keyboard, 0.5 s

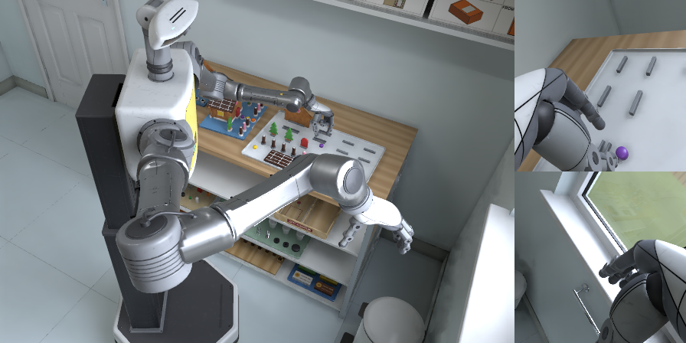R 274 770 604, 0 100 0, 100 0 3, 104, tips 9 -10 133, 25 112 135, 7 113 135, -11 113 131. L 320 1189 1497, 5 98 -19, -96 -1 -30, 18, tips 15 -27 134, 17 -75 136, 6 -47 80, -11 -43 71. Base. Camera 1265, 3 69 72, 100 -4 0

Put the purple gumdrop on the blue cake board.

L> d5 f9 s4 e1 x1
